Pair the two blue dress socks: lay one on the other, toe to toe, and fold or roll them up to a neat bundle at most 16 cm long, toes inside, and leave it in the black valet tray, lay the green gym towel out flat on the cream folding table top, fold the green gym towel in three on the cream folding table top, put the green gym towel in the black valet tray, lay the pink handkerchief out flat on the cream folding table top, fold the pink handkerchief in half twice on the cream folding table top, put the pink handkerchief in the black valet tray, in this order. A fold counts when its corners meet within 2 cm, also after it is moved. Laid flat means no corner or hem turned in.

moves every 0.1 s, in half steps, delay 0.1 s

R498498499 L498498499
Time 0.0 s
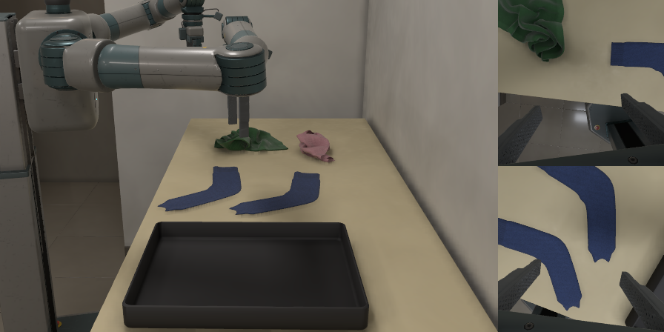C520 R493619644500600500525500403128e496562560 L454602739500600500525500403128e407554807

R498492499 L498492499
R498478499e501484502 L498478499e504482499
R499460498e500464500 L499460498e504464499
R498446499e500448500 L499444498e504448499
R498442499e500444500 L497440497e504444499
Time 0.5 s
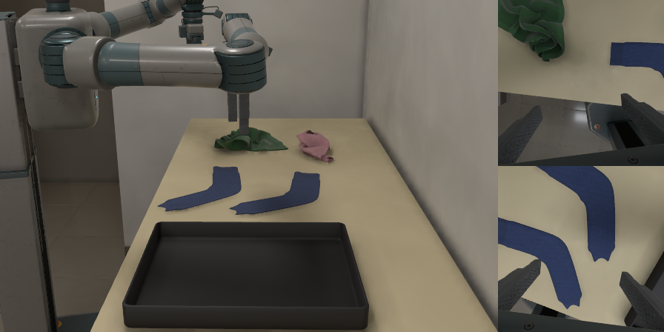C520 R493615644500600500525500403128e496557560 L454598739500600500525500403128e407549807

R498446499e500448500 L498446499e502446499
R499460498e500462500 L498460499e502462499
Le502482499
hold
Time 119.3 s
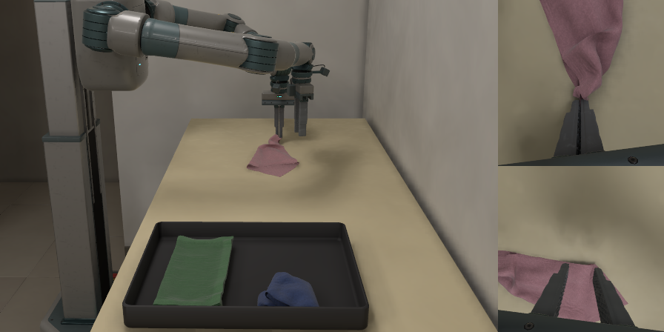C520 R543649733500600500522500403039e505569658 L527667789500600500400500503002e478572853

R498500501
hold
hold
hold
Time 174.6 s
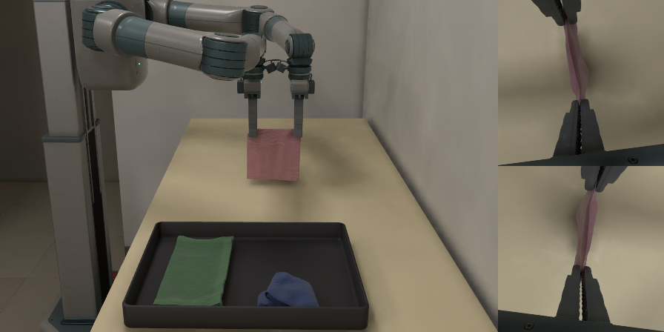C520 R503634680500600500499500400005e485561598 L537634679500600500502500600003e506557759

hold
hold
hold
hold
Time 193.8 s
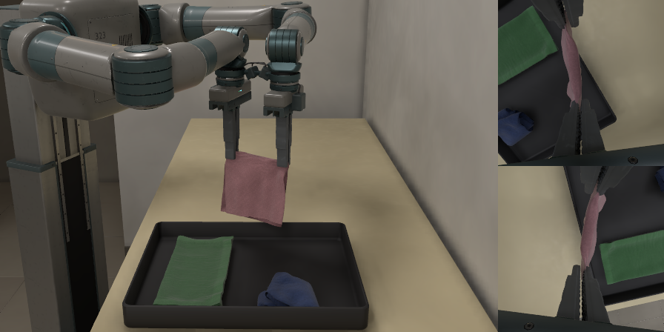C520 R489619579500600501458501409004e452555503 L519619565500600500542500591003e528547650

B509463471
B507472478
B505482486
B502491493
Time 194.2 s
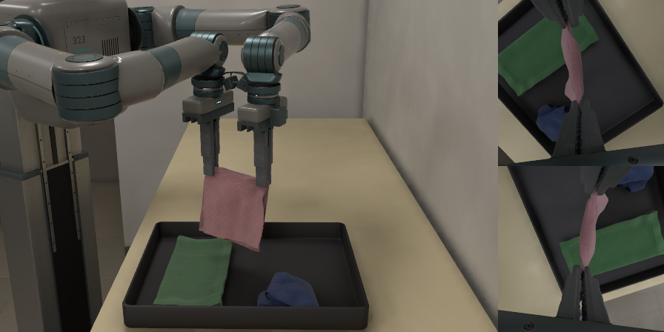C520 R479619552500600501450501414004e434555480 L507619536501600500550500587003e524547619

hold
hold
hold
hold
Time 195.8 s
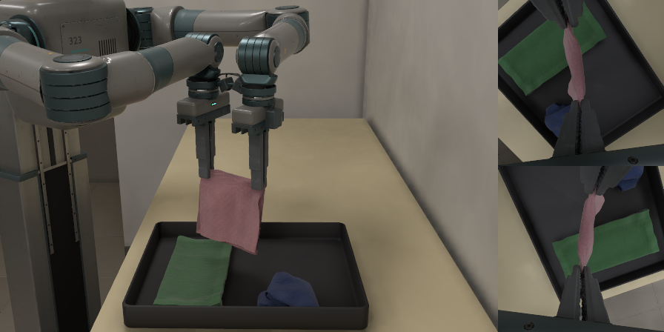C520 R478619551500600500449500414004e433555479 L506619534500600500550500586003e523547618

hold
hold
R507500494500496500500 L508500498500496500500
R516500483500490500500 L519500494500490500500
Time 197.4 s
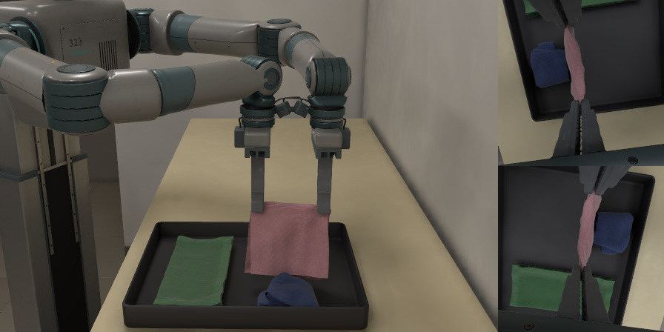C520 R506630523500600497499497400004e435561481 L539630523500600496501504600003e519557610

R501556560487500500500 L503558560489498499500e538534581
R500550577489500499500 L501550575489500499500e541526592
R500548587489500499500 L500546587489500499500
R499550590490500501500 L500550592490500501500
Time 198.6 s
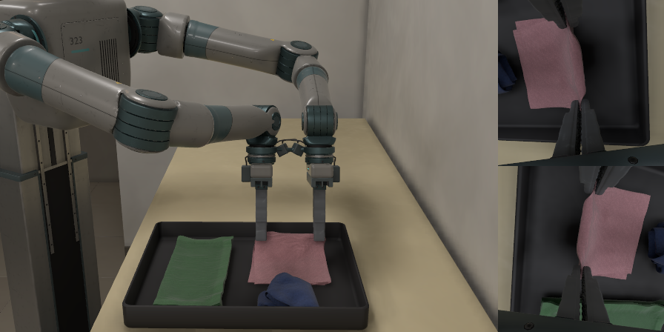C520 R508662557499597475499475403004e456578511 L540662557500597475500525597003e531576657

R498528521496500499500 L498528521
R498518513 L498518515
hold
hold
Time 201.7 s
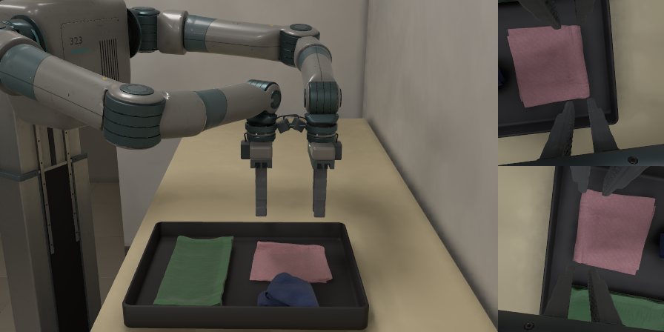C520 R508641561500600499499499400022e450569499 L540641560500600499500501600021e532559644

R495410470 L495410470
R496436478 L498436478
R499460488 L498460486
L498480494
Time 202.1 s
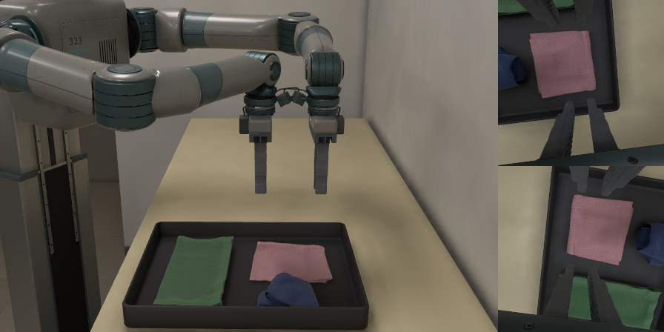C520 R507629557500600500499500400022e449562496 L540629556500600499500501600021e532553641

hold
hold
hold
R490494501500500500540 L495494510500500500540
R480490502500500500540 L492488521500500500540
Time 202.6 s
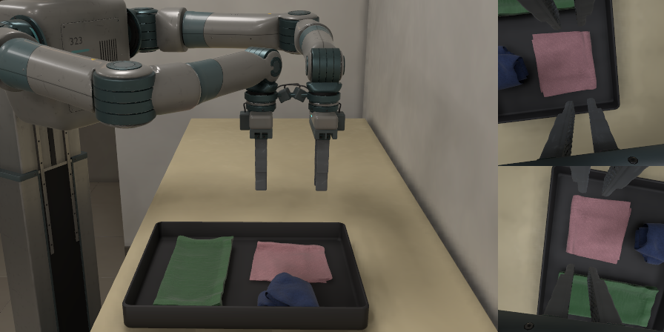C520 R508627556500600500499500400022e449561495 L540627556500600499500501600021e532552641

R464480504500500500540 L483478542500500500540
R448470507500500500540 L476470561500500500540e510482555
R430460510500500500540 L470460584500500500540e511472580
R418452513500500500532 L464452600500500500540
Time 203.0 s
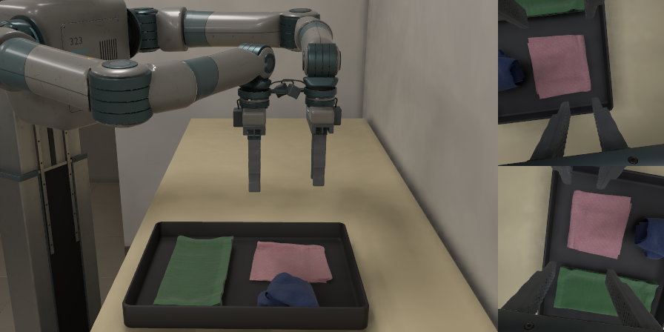C520 R502624557500600500499500400106e446559492 L538624563500600499500501600061e533549650

R410450514 L461450609502500499540
R410448512 L460446612502500501538
R408448512 L461448611
R408450512 L461448609
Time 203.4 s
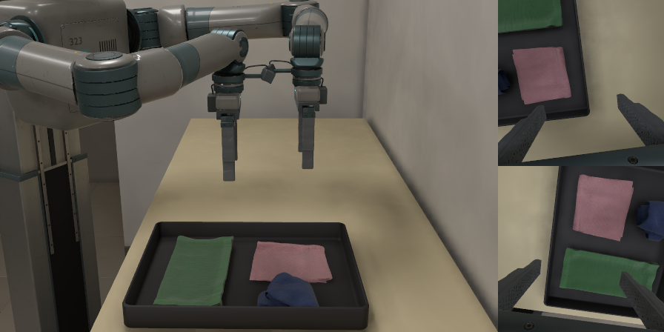C520 R487616559501600499499499400127e442554487 L532616581501600499500501600128e534544669

R408450512 L460448612
R410448512 L461448609e483476601
R416454512 L463452600e481478593
R426460509 L469458586e481482578
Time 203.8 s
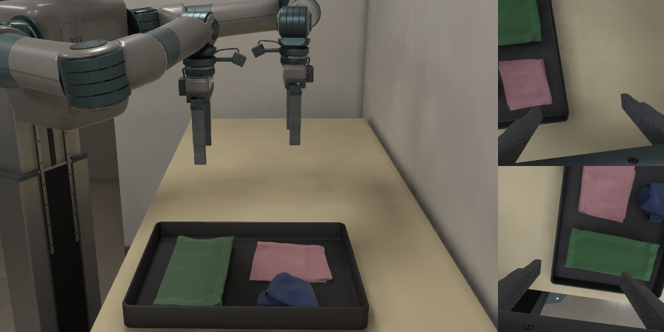C520 R472607561501600499499500400127e438549484 L526607600500600499500501600128e531540687

R444470508 L477468563e485490556
R463480502 L483478542e490494536
R480488502 L490488522
hold
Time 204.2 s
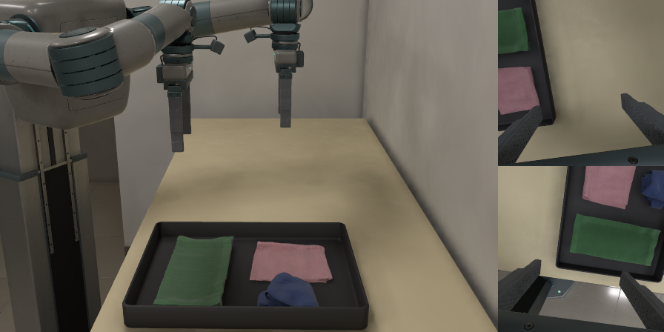C520 R463603562500600499499499400127e437546483 L522602610500600500500500600128e529539695

hold
L498498499500500500500
hold
hold
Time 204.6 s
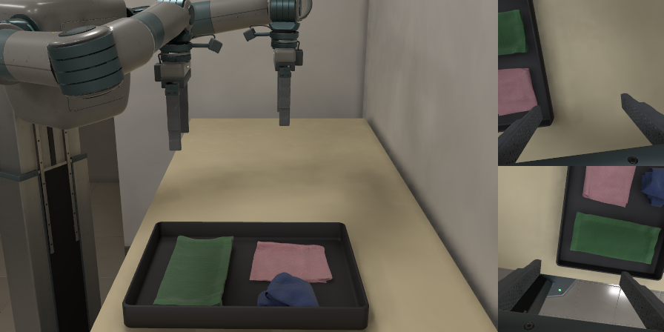C520 R463602562500600500499500400127e437545483 L522602611500600500500500600128e528538696

hold
hold
hold
hold
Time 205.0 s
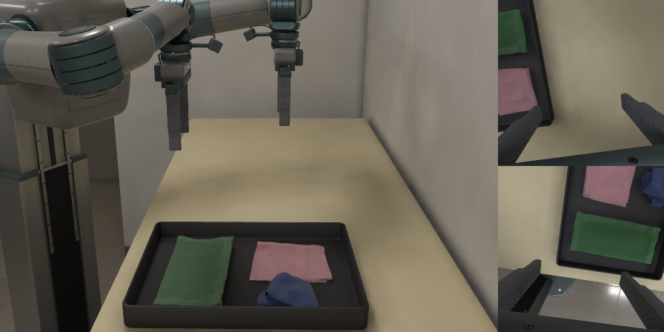C520 R463602562500600500499500400127e437545483 L522602611500600500500500600128e528539696

done
